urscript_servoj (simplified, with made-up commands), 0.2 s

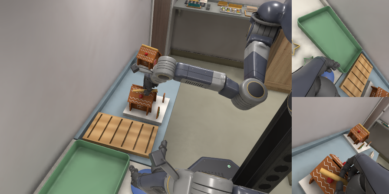R joints -68 68 74 76 -99 -81 82, 534 -78 131, 19 4 -98, 17 -99 0, 1, tips 17 34 106, 19 56 108, 6 45 64, -10 41 58, -22 41 52. L joints 85 73 -78 91 105 -68 69, 491 315 225, 13 -92 -37, -66 -36 66, 96, tips 15 12 123, 21 -106 124, 4 -106 125, -13 -107 122, -28 -104 102. Torso joints 575. Base. Camera 492 633 722, 4 -75 -66, -99 -10 5
right: servoj([-1.1883, 1.1890, 1.2953, 1.3220, -1.7198, -1.4152, 1.4250])
right: rq_move(252)
right: set_thumb([0.017, 0.034, 0.106])
right: set_index([0.019, 0.056, 0.108])
right: set_middle([0.006, 0.045, 0.064])
right: set_ring([-0.010, 0.041, 0.058])
right: set_little([-0.022, 0.041, 0.052])
left: servoj([1.4883, 1.2654, -1.3590, 1.5950, 1.8250, -1.1945, 1.1990])
left: rq_move(0)
left: set_thumb([0.015, 0.012, 0.123])
left: set_index([0.021, -0.106, 0.124])
left: set_middle([0.004, -0.106, 0.125])
left: set_ring([-0.013, -0.107, 0.122])
left: set_little([-0.028, -0.104, 0.102])
set_torso([0.575])
set_base([0.000, 0.000, 0.0000])

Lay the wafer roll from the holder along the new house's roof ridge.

right: servoj([-1.1158, 1.2277, 1.2960, 1.2588, -1.7817, -1.4779, 1.5367])
right: rq_move(255)
right: set_thumb([0.018, 0.036, 0.104])
right: set_index([0.020, 0.053, 0.106])
right: set_ring([-0.010, 0.042, 0.057])
right: set_little([-0.021, 0.040, 0.053])
left: servoj([1.4881, 1.2672, -1.3573, 1.5950, 1.8267, -1.1960, 1.1998])
set_torso([0.574])
set_base([0.000, 0.000, -0.0001])
